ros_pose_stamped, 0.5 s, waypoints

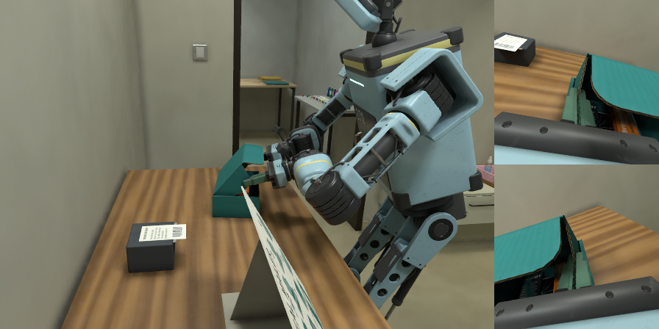R 471 -122 902, 94 -2 -33, -3 -100 -3, 2. L 468 81 902, 95 3 -32, 5 -100 3, 2. Base. Camera 443 1162 1333, 2 -94 -33, -100 -3 2
right_pose: {position: {x: 0.4706, y: -0.1221, z: 0.9019}, orientation: {x: -0.816, y: 0.022, z: -0.577, w: 0.004}}
right_gripper: {position: 0.0020}
left_pose: {position: {x: 0.4684, y: 0.0809, z: 0.9018}, orientation: {x: -0.811, y: -0.028, z: -0.585, w: 0.001}}
left_gripper: {position: 0.0020}
base: {forward: 0.0000, left: 0.0000, turn_left: 0.000}

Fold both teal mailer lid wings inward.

right_pose: {position: {x: 0.4708, y: -0.1205, z: 0.9030}, orientation: {x: -0.817, y: 0.019, z: -0.576, w: 0.007}}
right_gripper: {position: 0.0192}
left_pose: {position: {x: 0.4688, y: 0.0819, z: 0.8992}, orientation: {x: -0.815, y: -0.026, z: -0.579, w: 0.004}}
left_gripper: {position: 0.0000}
base: {forward: -0.0001, left: 0.0000, turn_left: 0.000}
